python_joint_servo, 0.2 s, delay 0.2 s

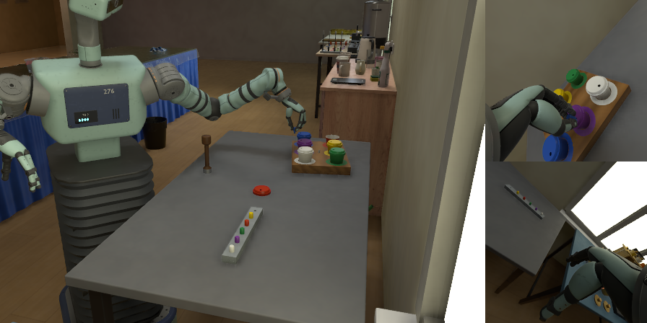R joints 56 72 -22 116 107 -91 43, 510 -237 215, 0 0 -100, 82 57 0, 81, tips 13 -10 103, 18 89 104, 3 90 105. L joints -27 45 71 109 89 -103 43, 195 683 131, 0 -1 -100, -70 -71 1, 3, tips 12 -30 104, 20 -45 105, 5 -47 105. Torso joints 187. Base. Camera 1475 -204 575, -83 43 -35, 46 89 0
right.servo_j([0.975, 1.258, -0.381, 2.016, 1.869, -1.595, 0.753])
right.gripper.move(0.081)
right.move_thumb(0.013, -0.010, 0.103)
right.move_index(0.018, 0.089, 0.104)
right.move_middle(0.003, 0.090, 0.105)
left.servo_j([-0.465, 0.779, 1.235, 1.900, 1.550, -1.803, 0.743])
left.gripper.move(0.003)
left.move_thumb(0.012, -0.030, 0.104)
left.move_index(0.020, -0.045, 0.105)
left.move_middle(0.005, -0.047, 0.105)
torso.move(0.187)
base.move(0.000, 0.000, 0.000)

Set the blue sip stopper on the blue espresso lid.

right.servo_j([0.976, 1.257, -0.383, 2.015, 1.868, -1.596, 0.752])
left.servo_j([-0.471, 0.791, 1.352, 1.623, 1.569, -1.738, 0.425])
left.gripper.move(0.000)
left.move_thumb(0.014, -0.043, 0.099)
left.move_index(0.018, -0.037, 0.102)
left.move_middle(0.005, -0.041, 0.102)
